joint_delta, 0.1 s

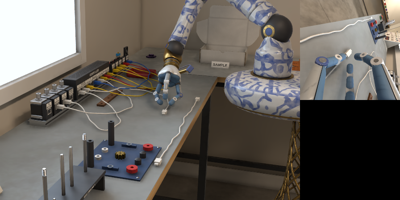R joints 30 54 36 120 -131 -35 93, 421 206 40, -8 81 -58, 83 37 41, 26, tips 0 -21 146, 18 11 146, -18 10 147. Torso joints 584. Base. Camera 69 1689 527, 25 -92 -31, -96 -27 2

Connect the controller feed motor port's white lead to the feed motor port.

R499517521513531540475501i501500500m500500500 B500500500
